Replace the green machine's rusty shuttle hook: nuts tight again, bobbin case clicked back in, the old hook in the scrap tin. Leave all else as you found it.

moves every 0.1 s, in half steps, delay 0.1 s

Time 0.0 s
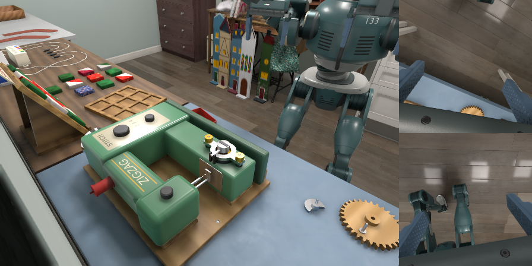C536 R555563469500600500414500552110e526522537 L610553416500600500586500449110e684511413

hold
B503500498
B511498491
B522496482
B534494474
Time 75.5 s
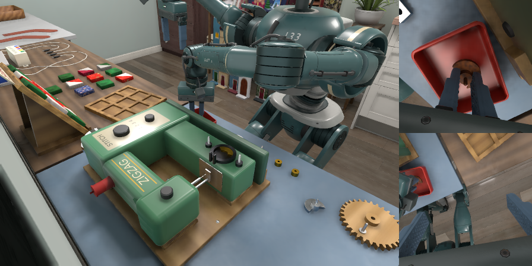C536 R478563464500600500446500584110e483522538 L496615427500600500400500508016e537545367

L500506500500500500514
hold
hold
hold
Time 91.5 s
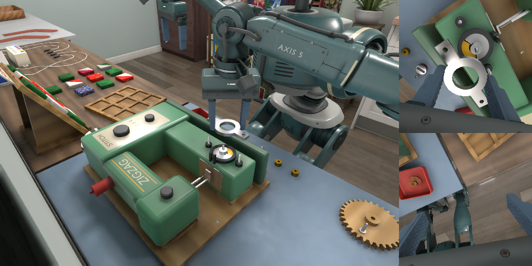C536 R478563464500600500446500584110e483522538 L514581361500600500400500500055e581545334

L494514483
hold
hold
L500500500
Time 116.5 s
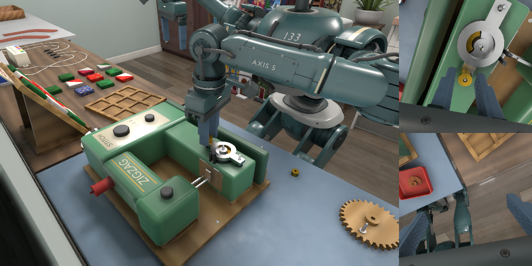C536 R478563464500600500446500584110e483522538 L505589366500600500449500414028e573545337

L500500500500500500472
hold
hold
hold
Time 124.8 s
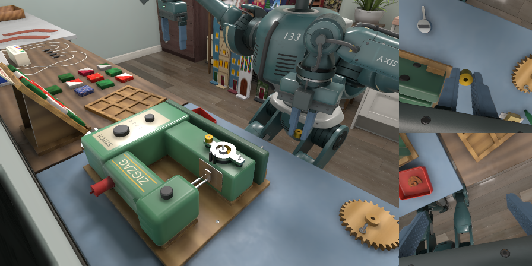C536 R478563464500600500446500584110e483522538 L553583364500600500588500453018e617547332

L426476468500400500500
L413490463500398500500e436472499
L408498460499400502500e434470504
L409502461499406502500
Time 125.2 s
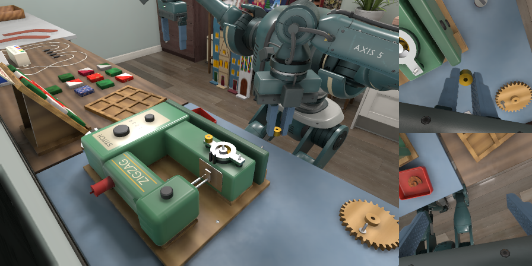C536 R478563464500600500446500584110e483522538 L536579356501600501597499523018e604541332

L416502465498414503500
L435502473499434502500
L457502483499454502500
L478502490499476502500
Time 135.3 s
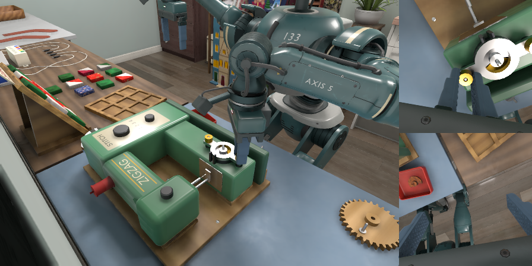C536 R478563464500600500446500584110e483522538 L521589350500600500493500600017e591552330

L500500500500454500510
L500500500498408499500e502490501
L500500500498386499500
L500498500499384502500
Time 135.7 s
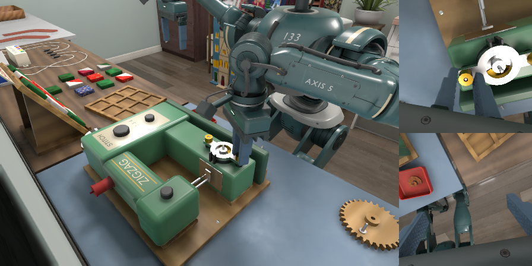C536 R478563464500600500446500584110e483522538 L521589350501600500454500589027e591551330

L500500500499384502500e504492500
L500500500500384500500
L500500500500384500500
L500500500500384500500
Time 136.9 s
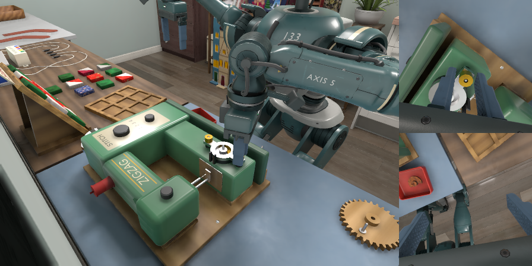C536 R478563464500600500446500584110e483522538 L521589350500600500484500401027e592547331

L500498500499384502500
L500500500500384500500
L500500500502384501500e502494501
L500500500502384501500
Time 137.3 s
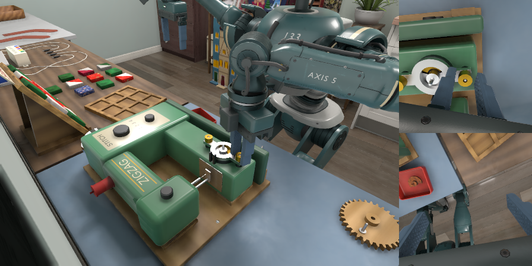C536 R478563464500600500446500584110e483522538 L521589350500600500562500422027e592546331

L500500500500384500500e503488502
L500500500500384500500
L500500500500386500500
L501500498500400500473
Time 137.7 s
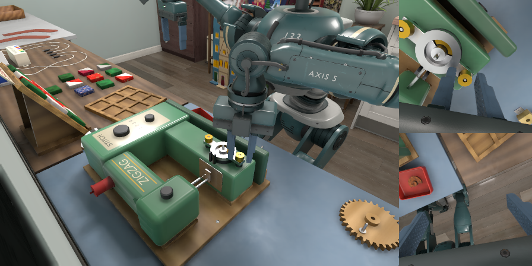C536 R478563464500600500446500584110e483522538 L521589350500600500600500494027e593544331

L501500498500476500500e502494501
L500500500500560500500
L502500501500608500500
L502500501500618500500
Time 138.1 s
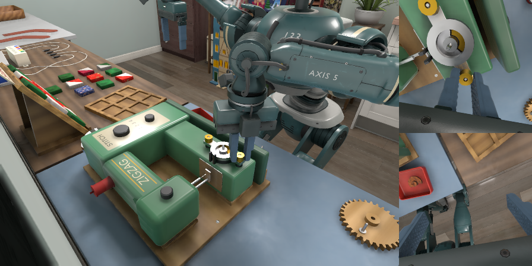C536 R478563464500600500446500584110e483522538 L521589349500600500600500494017e593544331

L502500501500618500500e498506499
L502500501500618500500
L502500501500618500500
L502500501500618500500
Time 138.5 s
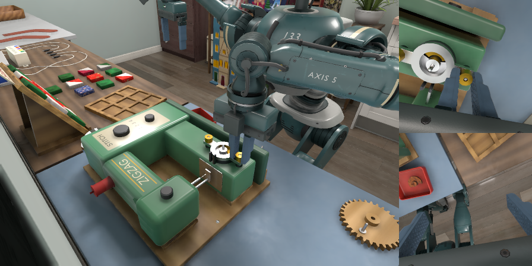C536 R478563464500600500446500584110e483522538 L521589350500600500562500422017e592546331

L502500501498618499500e500502500
L503500499498618499500
L503500499498616499500
L503500499498618499500
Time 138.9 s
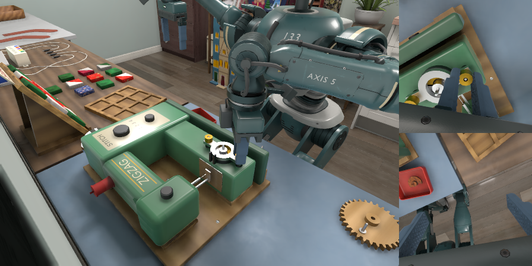C536 R478563464500600500446500584110e483522538 L521589350500600500485500401017e592547331

L503500499498618499500e498506499
L503500499498618499500
L503500499498618499500
L503500499498618499500e498506499
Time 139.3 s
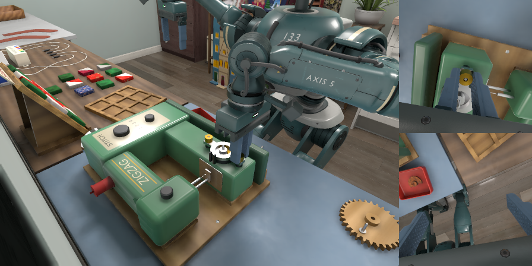C536 R478563464500600500446500584110e483522538 L521589350500600501417500445017e592549331

L503500499500618500500
L501500498500618500500e500502500
L501500498500618500500
L501500498499616502500
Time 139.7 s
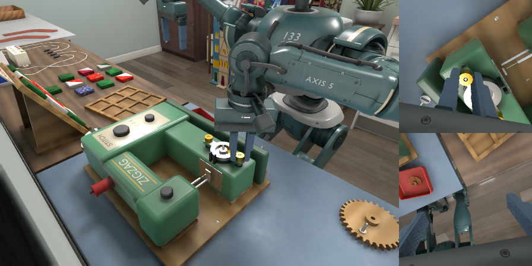C536 R478563464500600500446500584110e483522538 L521589350500600501403500525017e591550331

L501500498499616502500
L501500498500616500500e500502500
L500500500500616500500
L500500500500608500500
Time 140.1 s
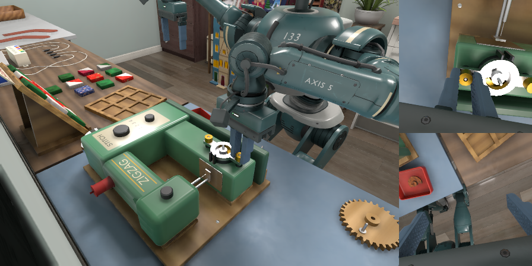C536 R478563464500600500446500584110e483522538 L521589350500600500454500589017e591551330

L500500500500570500500
hold
hold
L500500500500500500500
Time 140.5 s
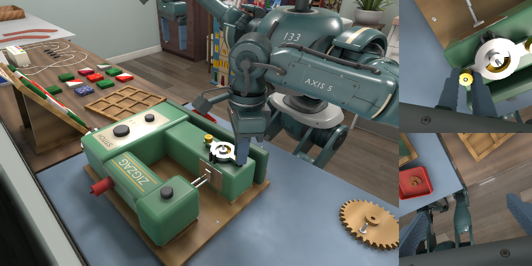C536 R478563464500600500446500584110e483522538 L521589350500600500493500600017e591552330

hold
L500500500500494500510
L500500500500456500500
L500500500499416502500e504492500
L500500500499394502500
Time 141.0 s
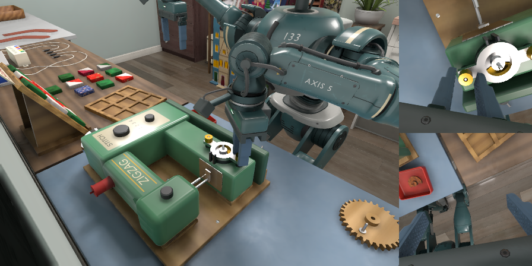C536 R478563464500600500446500584110e483522538 L521589350500600500464500593027e591552330

L500500500500392500500
L500500500500390500500e502492501
L500500500500390500500
L500498500500390500500
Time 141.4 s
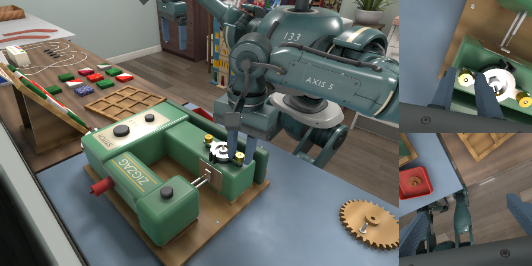C536 R478563464500600500446500584110e483522538 L521589350500600500413500549027e591551330

L500500500500390500500
L500500500500390500500e502492501
L500500500500390500500
L500500500500390500500
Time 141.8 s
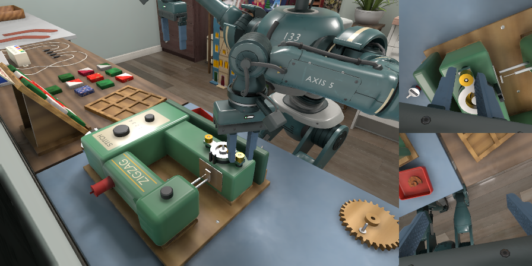C536 R478563464500600500446500584110e483522538 L521589350500600500407500463027e592549331

L500500500500390500500e502492501
L500500500500392500500
L500500500499398502500
L500502500500434500500
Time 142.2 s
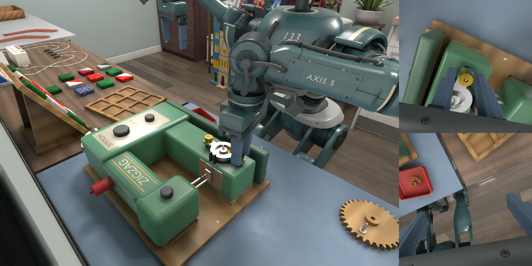C536 R478563464500600500446500584110e483522538 L521589350500600500451500413027e592548331

hold
L500500500500496500500
L500500500500500500473
hold
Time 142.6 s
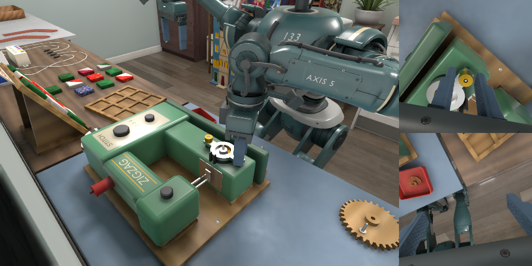C536 R478563464500600500446500584110e483522538 L521589350500600500470500405021e592548331

hold
hold
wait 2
L500500500500546500500e502494501
L500500500500592500500
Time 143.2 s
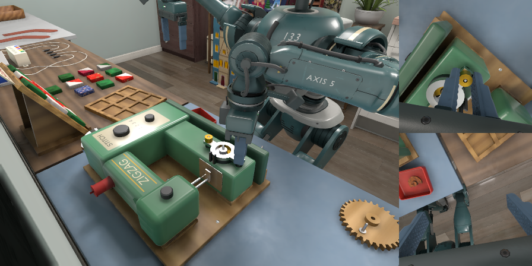C536 R478563464500600500446500584110e483522538 L521589350500600500467500405018e592548331

L500500500500616500500
L500500500500616500500
L500500500500616500500e500502500
L502500501500616500500
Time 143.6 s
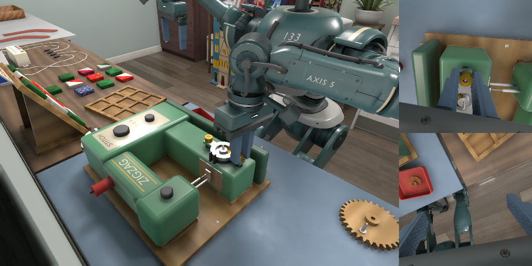C536 R478563464500600500446500584110e483522538 L521589349500600500409500459018e592549331

L502500501500616500500
L502500501500616500500
L502500501500616500500
L502500501500618500500e500500500
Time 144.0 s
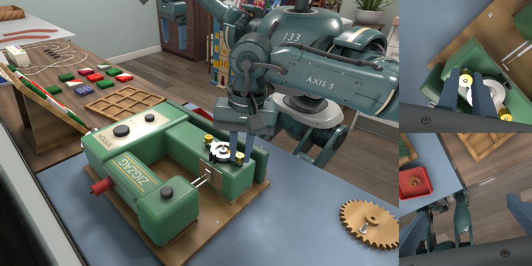C536 R478563464500600500446500584110e483522538 L521589350500600500408500539018e591551330

L502500501498620499500
L502500501498612499500
L502500501500574500500
hold
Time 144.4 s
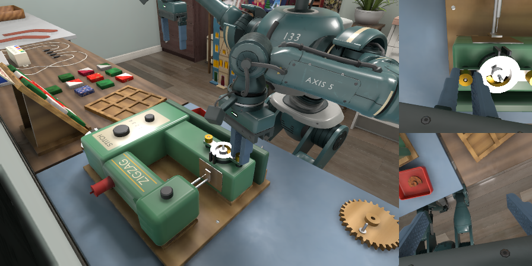C536 R478563464500600500446500584110e483522538 L521589350500600500461500592018e591551330

L500500500500508500500
hold
L500500500500502500512
hold
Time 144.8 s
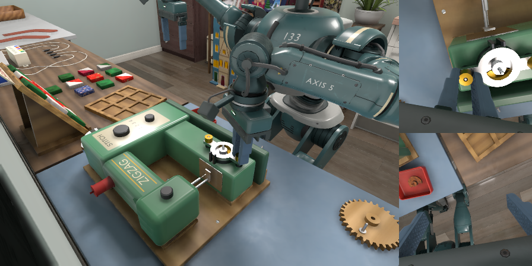C536 R478563464500600500446500584110e483522538 L521589350500600500467500594018e591551330

hold
hold
L500496500
L500482500
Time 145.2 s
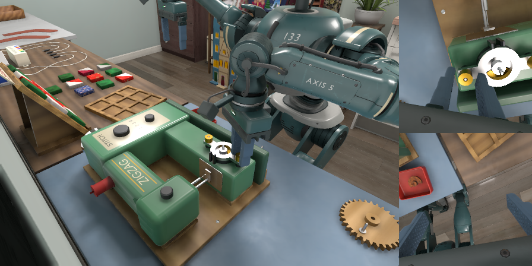C536 R478563464500600500446500584110e483522538 L521589350500600500467500594030e591551330

L503464504500496500512
L514452524500484500500
L529452551500472500500
L542468573500468500500e507476504
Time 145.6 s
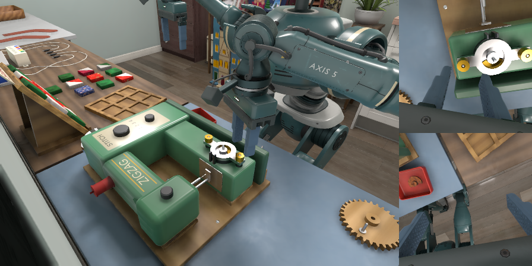C536 R478563464500600500446500584110e483522538 L524581355499600500458500591042e591548331

L548486586501468498500e508482502
L552502591501468498500e505484503
L552512591500468500500e503486502
L548534582500464500500
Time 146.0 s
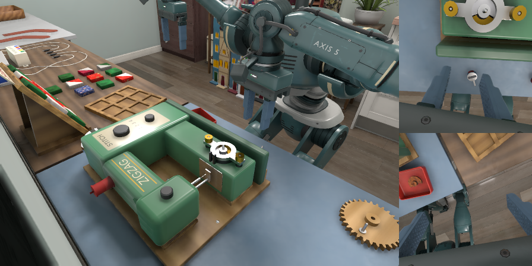C536 R478563464500600500446500584110e483522538 L534580373500600499438500578042e593544331

L541558571503462499500
L530582553503462499500
L521596537503462499500
L513598521503466499500
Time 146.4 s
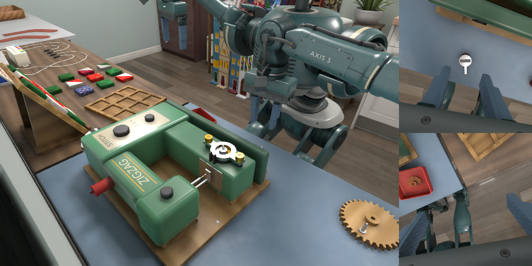C536 R478563464500600500446500584110e483522538 L540595385500600500419500559042e591548331

L508590511502470501500e497532498
L502570505500478500500
L501548503500486500500
L500524500
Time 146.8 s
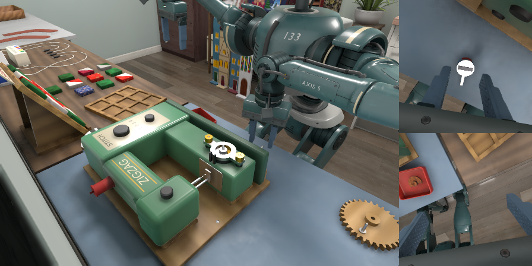C536 R478563464500600500446500584110e483522538 L541611386500600500410500544042e590554330

L500508500500498500500
hold
L500500500
L500502500
L500512500
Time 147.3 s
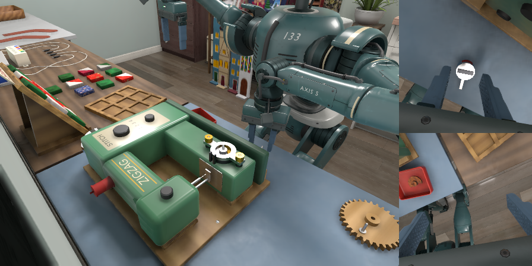C536 R478563464500600500446500584110e483522538 L541612386500600500410500543042e590555330

L500522500
L500526500500498500500
L500522500
L502516501
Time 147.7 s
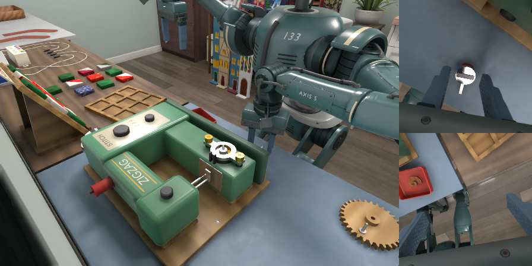C536 R478563464500600500446500584110e483522538 L541616386500600500410500543042e590557330

L500510500
L500506500
L500504500
L500502500
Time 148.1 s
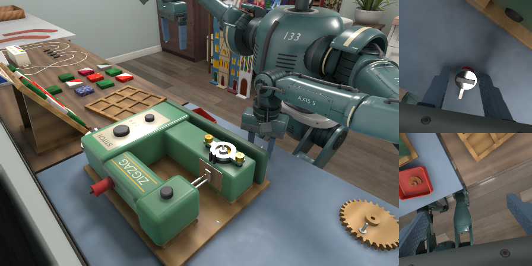C536 R478563464500600500446500584110e483522538 L541618386500600500410500543042e590558330

hold
L500500500500500500460
L500500500500500500460
L500500500500500500462
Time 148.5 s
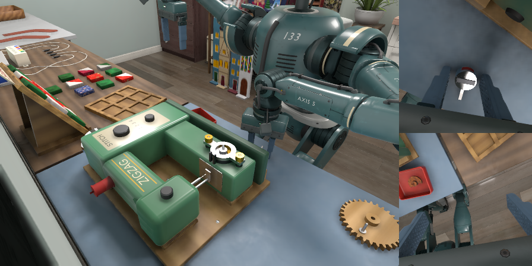C536 R478563464500600500446500584110e483522538 L541618386500600500410500543034e590558330

hold
hold
hold
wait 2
L500482500500492500500
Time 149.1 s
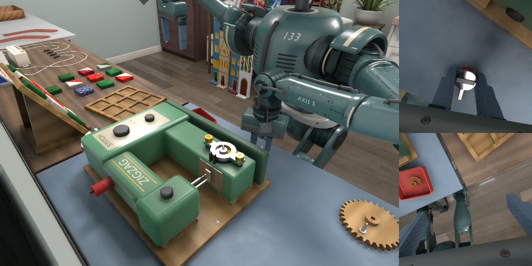C536 R478563464500600500446500584110e483522538 L541618386500600500410500543027e590558330

L498460499500478500500
L498436499500448500500
L497420496500420500500e507454504
L494412494500404500500e506448506
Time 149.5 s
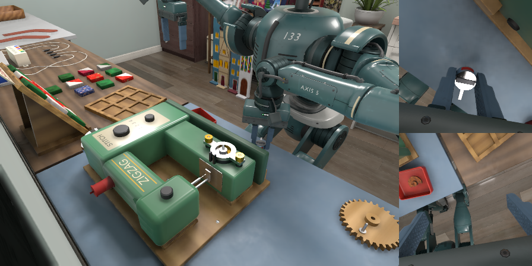C536 R478563464500600500446500584110e483522538 L541606386500600500400500510027e591552330

L491410491500398500500e505452507
L488414489500396500500e505454507
L484422484500396500500e504456509
L478430478501396498500e500458512
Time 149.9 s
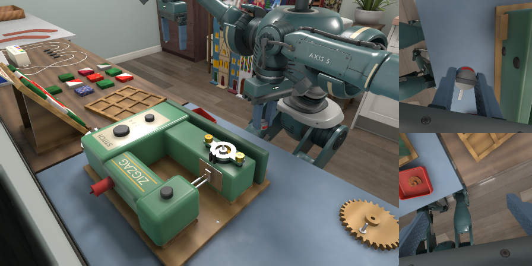C536 R478563464500600500446500584110e483522538 L539588384499600500420499440027e592542332

L472438473501394498500e499464511
L461450463500394500500e497472510
L453464453499396502500e492478510
L441482442500396500500e486484508
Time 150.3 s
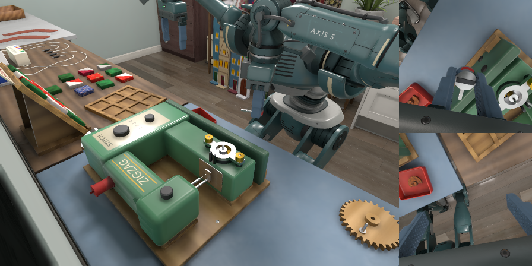C536 R478563464500600500446500584110e483522538 L531577376500600500484500401027e591536334

L433494435500398500500
L430500432499400502500
L435502436497408501500
L449502449497428501500
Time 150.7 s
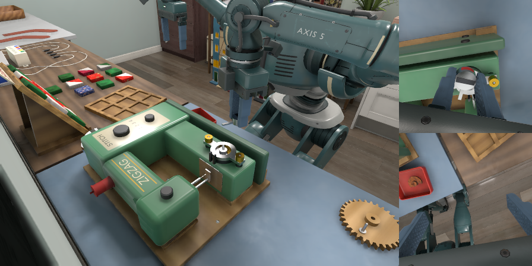C536 R478563464500600500446500584110e483522538 L518576363500600501552500415027e586534336

L465502464499450502500e483492506
L482500483499474502500
hold
hold
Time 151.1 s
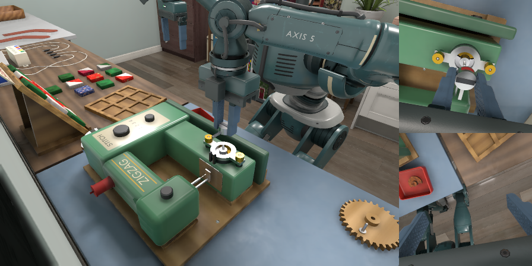C536 R478563464500600500446500584110e483522538 L513577358500600500571500430027e583533336

hold
L500514500
L500528500
L500536500
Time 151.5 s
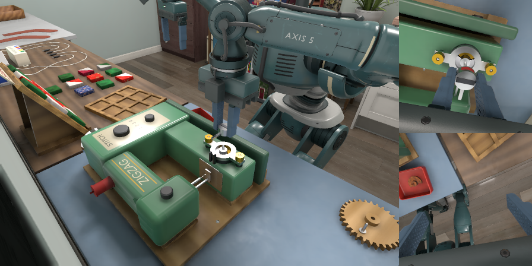C536 R478563464500600500446500584110e483522538 L513579358500600500571500429027e584534336

L500534500
L497528501
L500522500
L500518500
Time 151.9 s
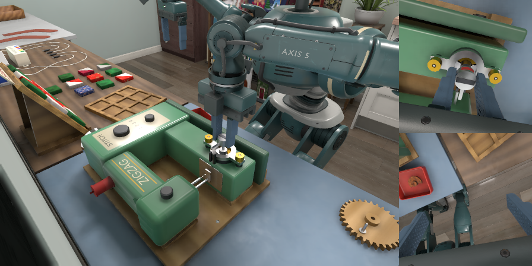C536 R478563464500600500446500584110e483522538 L513585358500600500571500429027e583537335

L500516500
L500516500
L500514500
L500508500
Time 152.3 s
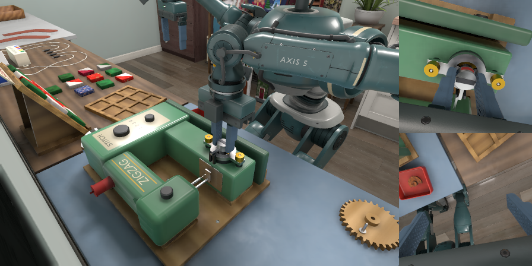C536 R478563464500600500446500584110e483522538 L513589358500600500571500429027e583539335

hold
L500502500500502500500
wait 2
L500506500
L500512500
L500518500
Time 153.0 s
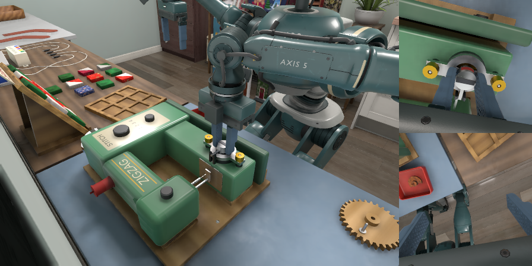C536 R478563464500600500446500584110e483522538 L513589358500600500571500429027e583539334

L500522500
hold
L500524500
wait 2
L500530500
L500534500
hold
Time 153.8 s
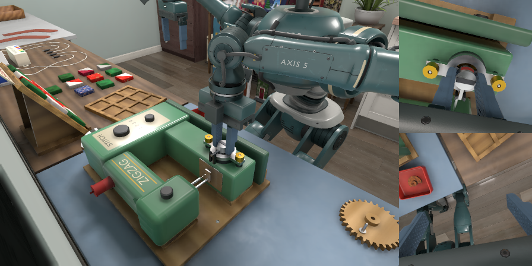C536 R478563464500600500446500584110e483522538 L513589358499600499570500429027e583539334

hold
L500540500
L500546500
hold
hold
